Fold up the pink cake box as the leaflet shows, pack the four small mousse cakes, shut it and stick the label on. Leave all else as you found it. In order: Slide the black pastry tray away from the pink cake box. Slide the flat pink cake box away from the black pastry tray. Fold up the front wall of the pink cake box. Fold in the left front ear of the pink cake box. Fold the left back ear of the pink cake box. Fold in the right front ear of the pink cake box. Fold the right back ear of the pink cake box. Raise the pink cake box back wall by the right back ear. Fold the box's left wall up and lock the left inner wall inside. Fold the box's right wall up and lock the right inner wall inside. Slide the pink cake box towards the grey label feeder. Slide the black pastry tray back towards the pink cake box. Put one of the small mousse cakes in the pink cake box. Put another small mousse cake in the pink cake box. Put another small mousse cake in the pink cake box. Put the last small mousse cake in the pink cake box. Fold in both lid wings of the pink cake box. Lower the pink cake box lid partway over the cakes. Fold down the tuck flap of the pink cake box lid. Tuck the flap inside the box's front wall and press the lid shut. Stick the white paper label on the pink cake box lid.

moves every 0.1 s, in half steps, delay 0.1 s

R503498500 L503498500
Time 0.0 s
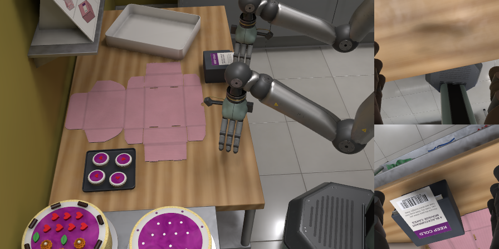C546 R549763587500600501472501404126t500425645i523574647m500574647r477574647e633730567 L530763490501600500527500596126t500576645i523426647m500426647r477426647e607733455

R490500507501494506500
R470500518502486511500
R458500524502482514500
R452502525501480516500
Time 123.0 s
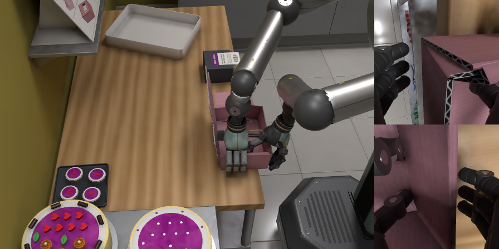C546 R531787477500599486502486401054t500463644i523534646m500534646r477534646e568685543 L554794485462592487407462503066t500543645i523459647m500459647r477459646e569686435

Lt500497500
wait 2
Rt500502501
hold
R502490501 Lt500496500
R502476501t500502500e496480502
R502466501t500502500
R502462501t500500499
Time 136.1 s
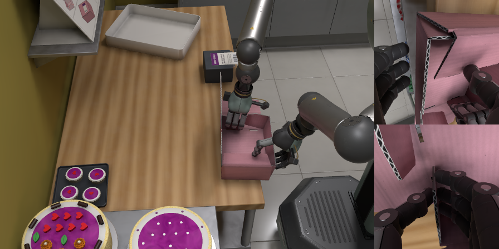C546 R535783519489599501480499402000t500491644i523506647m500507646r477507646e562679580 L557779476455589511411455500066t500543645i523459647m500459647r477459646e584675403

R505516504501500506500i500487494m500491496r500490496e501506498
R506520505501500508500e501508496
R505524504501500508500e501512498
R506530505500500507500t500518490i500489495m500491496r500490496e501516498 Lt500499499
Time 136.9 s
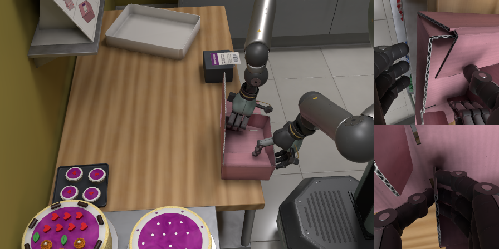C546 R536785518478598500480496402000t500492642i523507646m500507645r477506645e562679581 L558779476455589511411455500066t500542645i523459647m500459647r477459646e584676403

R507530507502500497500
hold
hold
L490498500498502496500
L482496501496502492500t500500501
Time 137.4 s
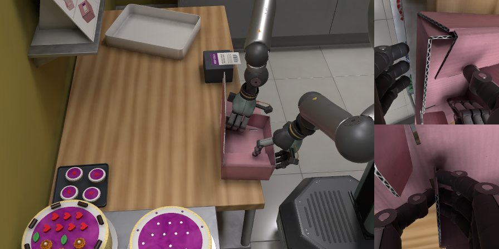C546 R536785518478598501479496402000t500492642i523507646m500507645r477506645e562679581 L557779476455589511411455500065t500542644i523459647m500459647r477459646e584676403

L479496502497500490500
L477498501495500489500
L480502500493500483500
L482506501489500475500m500501500
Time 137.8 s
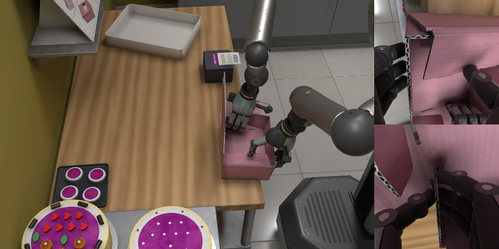C546 R536785518478598501479496402000t500492642i523507646m500507645r477506645e562679581 L553779477462592509408462502066t500542645i523458647m500458647r477458646e582673405

L486510502486498468500
L489512502486494465500m500502500r500502500
L492514501487490466500
L494514498491488469500e476500550
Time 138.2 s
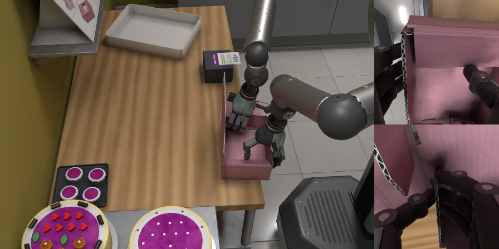C546 R536785518478598500479496402000t500492642i523507646m500507645r477506645e562679581 L552781477485599499401485502066t500543645i523458647m500458647r477458646e576671415

L495514496493486473500m500502500
L497512493492486477500
L499510492493488483500t500500499r500503500
L500506490494490488500
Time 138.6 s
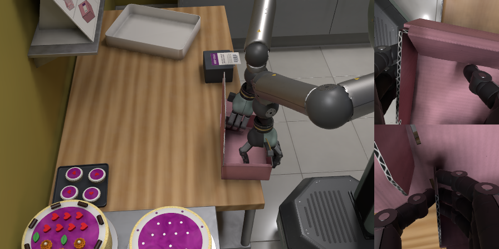C546 R536785518478598500479496402000t500493642i523507646m500507645r477507645e562679581 L551783476504600493400503493066t500543645i523459647m500459647r477458646e572672423

L501506488496492492500m500499500r500504500
L501504486496494495500m500499500
L501504486496494499500
L499502487496496499500r500504500
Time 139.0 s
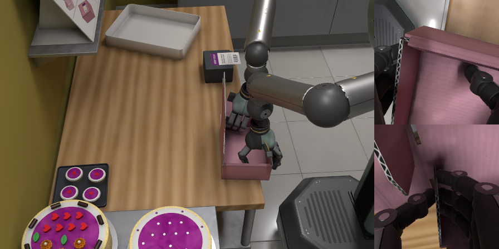C546 R536785518478598500480496402000t500493642i523507646m500507645r477507645e562679581 L552784474510599491401508488066t500543644i523459647m500459647r477458647e571673425

L500502490
Lr500504500
Lt500499501
Lr500504500
hold
L498502499498498499500
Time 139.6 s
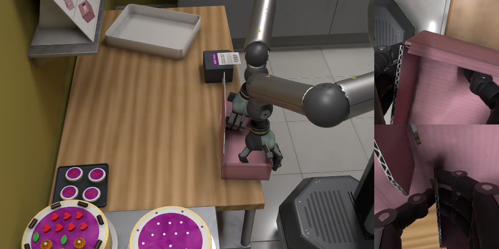C546 R536785518478598500480496402000t500493642i523507646m500507645r477507645e562679581 L552784473510599489401508487066t500543645i523459647m500459647r477458647e571673426

L496504502500498497500r500505500
L496506502502498494500
L496508502500498493500
L498510503500498493500
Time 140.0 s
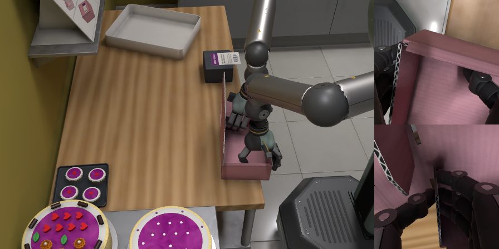C546 R536785518478598500480496402000t500493642i523507646m500507645r477507645e562679581 L551785473512599490402511486065t500542645i523459647m500459647r477458647e571673426

L496510502
L497506498500498497500
L497502493r500506500
L497502490t500501500
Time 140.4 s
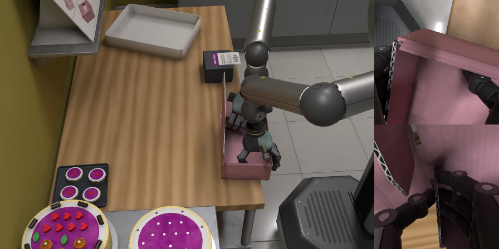C546 R536785518478598500479496402000t500493642i523507646m500507645r477507645e562679581 L551786473516598490402515486065t500542645i523459647m500459647r477458647e570675428

L498502489
L498500489t500502499
R506530505 L498498486497500500500r500507499
L498498486
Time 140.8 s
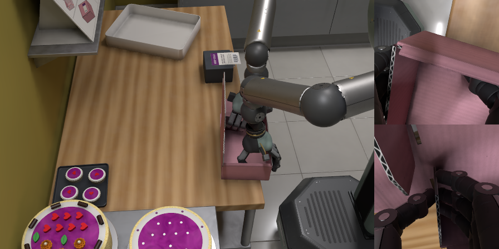C546 R536785518478598500480496402000t500493642i523507646m500507645r477507645e562679581 L551786472517598490402515486066t500543645i523459647m500459647r477459647e570675427

L499498487497498500500
Lt500499500
Lr500503500
Lt500498500
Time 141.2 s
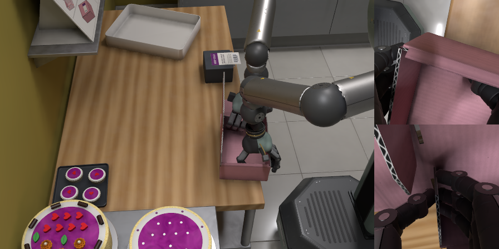C546 R536785518478598500479496402000t500493642i523507646m500507645r477507645e562679581 L551786472517598489402515487068t500545645i523459647m500459647r477461646e570674427

Lr500502500
L500500490496498505500t500497500
L504508488495508521500
L507516483495518538500t500497500r500501500
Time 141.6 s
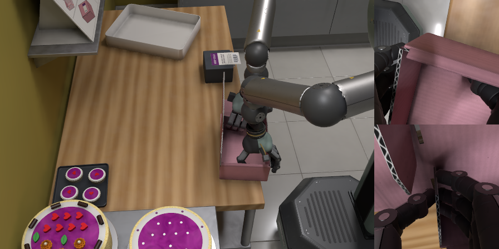C546 R536785518478598500480496402000t500493642i523507646m500507645r477507645e562679581 L551786471514598488401512488067t500543645i523459647m500459647r477461646e570674427

L507518483496520546500r500499500
L506516482497520545500r500497500
L505512484497516535500
L505508484497512528500
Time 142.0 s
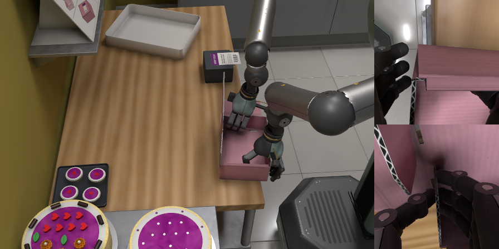C546 R536785518478598500479496402000t500493642i523507646m500507645r477507645e562679581 L552790469481597487402481505065t500541645i523459647m500459647r477460646e573674421

L503508482497510525500
L501508481498508523500e517528473
L502504484t500501501e516526475
hold
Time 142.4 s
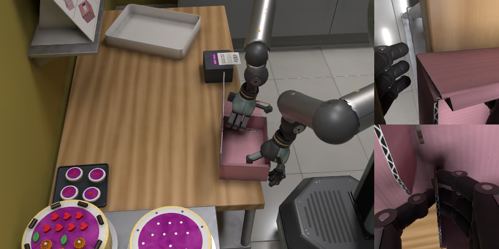C546 R536785518478598500480496402000t500493642i523507646m500507645r477507645e562679581 L552792467464593488407466513065t500542645i523459647m500459647r477460646e575678417

hold
L499500494500498503500t500499500
hold
hold
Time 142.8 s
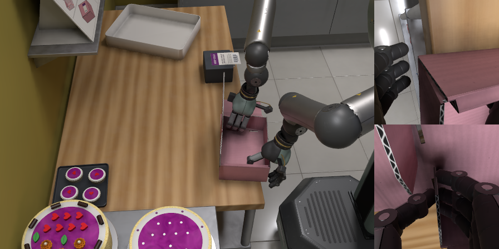C546 R536785518478598500480496402000t500493642i523507646m500507645r477507646e562679581 L552792467463592488407465513066t500543646i523459647m500459647r477460646e576679415

L499506494
L499512494500500500500t500499499
L501516496
L501518496500500500500
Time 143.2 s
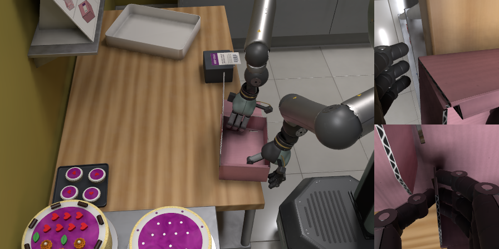C546 R536785518478598500480496402000t500493642i523507646m500507645r477507646e562679581 L552793467463592489408464514067t500543645i523459647m500459647r477460646e576680415

hold
L501510496
hold
Lt500497501
Rt500513495i500491497m500492498r500492497
R505526506t500504498i500497499m500497499r500497499
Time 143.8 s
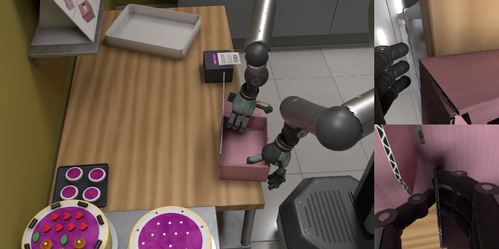C546 R536785518478598500480496402000t500493642i523507646m500507645r477507646e562679580 L552794467461592489408463514067t500544644i523459647m500459647r477460646e576681415

R505522506t500499500i500501500m500500499r500501500 Lt500496501
R505516504m500501500
R503502500i500501500
R503494500t500499500i500501500m500501500r500500499
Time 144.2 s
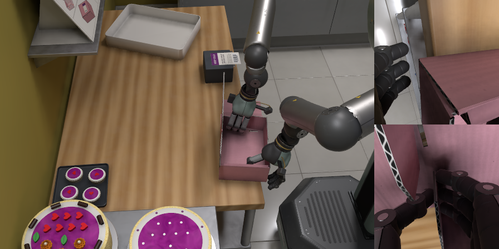C546 R536787519479598501480497402000t500491642i523508646m500509645r477509646e562680580 L551794467461591489408463514066t500543645i523459647m500459647r477460646e576681415

R503490500t500497500i500503500m500503500r500502500 Lt500497501
R501488498t500493501i500507500m500507500r500507500
R500486500t500491502i500507500r500507500
R500468500498498496500t500493502i500506500m500505501
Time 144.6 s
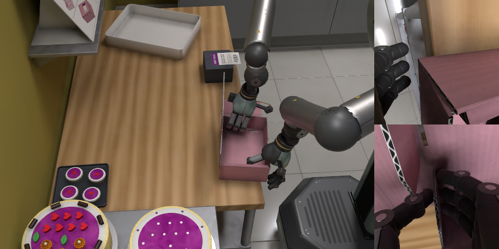C546 R536785519479598501480497402006t500488642i523511646m500512645r477512646e562679580 L551793467461591489408462514066t500543645i523459647m500459647r477460646e576681415

R502450501495496494500t500496502r500502501
R503442500494494491500
R503440500494494491500
R504442501494494491500
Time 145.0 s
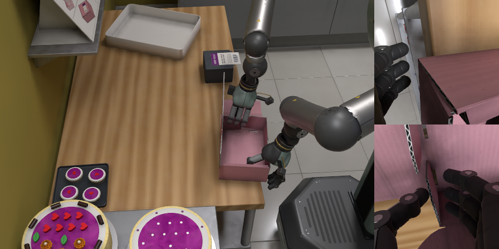C546 R537776518483599498482495402018t500481645i523517646m500517646r477517647e562674584 L551793467461591489408462514066t500543645i523459647m500459647r477460646e576681415

R502444494494494491500
R497464456494494491500e496480472
R489484416496496492500e488494427
R486496396496494492500e491506407
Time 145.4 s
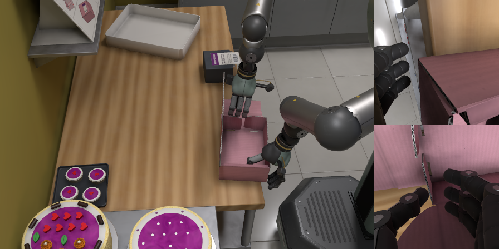C546 R537765515490599492486491401018t500481645i523517646m500517646r477517647e562668585 L551793467461591489408463514066t500543645i523459647m500459647r477460646e576681415

R486498393495494494500e498510404
R487498399495496494500e506510403
R489500406495496494500e510508404
R489504416496496495500
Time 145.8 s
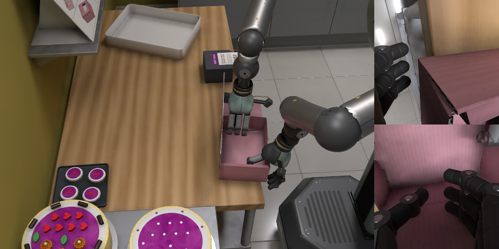C546 R533764492496599489489488401018t500481645i523517646m500517646r477517647e562670565 L551793467461591489408462514066t500543645i523459647m500459647r477460646e576681415

R491508427497498498500
R495512435
R497514446
R498508469
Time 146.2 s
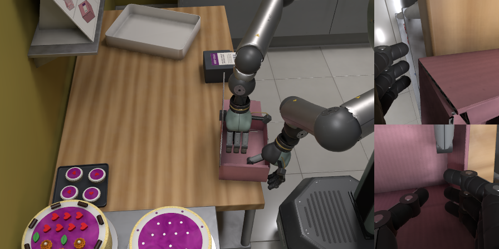C546 R531766475499599487491487401018t500481645i523517646m500517646r477517647e566672546 L551794467461591489408462514066t500543645i523459647m500459647r477460646e576681415

R499502492
hold
hold
hold
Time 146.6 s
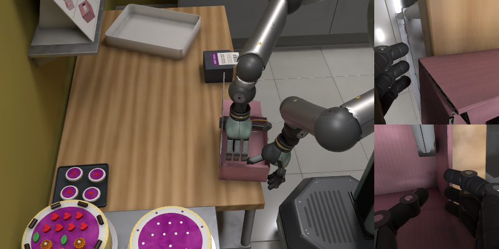C546 R531767471499599487491486401018t500481645i523517646m500517646r477517647e568673541 L551794467461591489408462514066t500543645i523459647m500459647r477460646e576681415

hold
R501510498 L503510500
R500520497
R500522497
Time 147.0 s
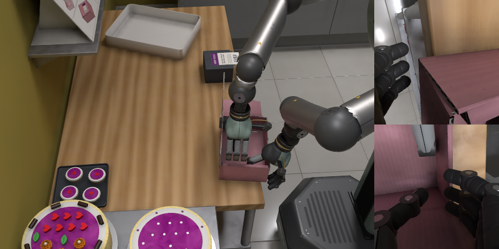C546 R531767471499599486491486401018t500481645i523517646m500517646r477517647e568674540 L551794467461591489408462514066t500543645i523459647m500459647r477460646e576681415

R500518500 L503510500t500496500
R502512501
Rr500501500
Ri500501501m500502501r500502500
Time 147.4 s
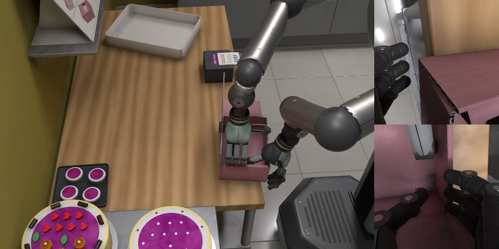C546 R530771470499599486491486401017t500481645i523517646m500516646r477516646e569676539 L551794467461591489408462514066t500543645i523459647m500459647r477460646e576681415

hold
Ri500501502
R502510504r500503501
R502516504m500503501
R503520502
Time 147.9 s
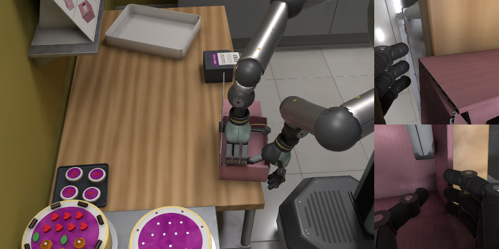C546 R530771470499599486491486401017t500481645i523517646m500516646r477516646e569676539 L551794467461591489408462514066t500543645i523459647m500459647r477460646e576681415

R502522501
R502526501i500503502
R502530504i500504502m500504502
R502532504i500505503m500505502r500505502 Lt500495500
